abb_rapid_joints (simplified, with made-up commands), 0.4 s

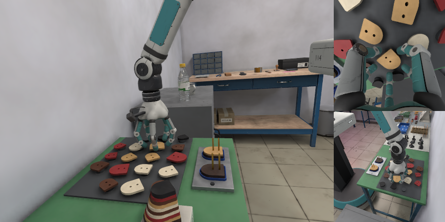R joints 11 53 93 0 33 69, 611 -108 30, 0 0 -100, 17 -99 0, 66, tips 0 -41 147, 39 -13 147, 24 33 146, -24 33 147, -39 -13 147. Torso joints 651. Base. Camera 417 496 303, 23 -94 -26, -97 -21 -9
MoveAbsJ [11.2,53.4,93.4,0.0,33.3,69.3], v10, fine, tool0;
g_MoveTo 66.4;
Set_thumb [0.0,-41.3,146.8];
Set_index [38.9,-12.6,146.8];
Set_middle [24.0,33.4,146.5];
Set_ring [-23.9,33.4,146.7];
Set_little [-39.3,-12.5,146.6];
Set_torso [651.3];
Set_base [0.0,0.0,0.0];

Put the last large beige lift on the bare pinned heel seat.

MoveAbsJ [11.1,54.9,92.8,0.0,32.3,69.3], v30, fine, tool0;
g_MoveTo 51.3;
Set_thumb [0.0,-34.2,146.8];
Set_index [34.0,-10.6,146.8];
Set_middle [20.0,27.9,146.5];
Set_ring [-19.9,27.3,146.7];
Set_little [-32.7,-11.0,146.6];
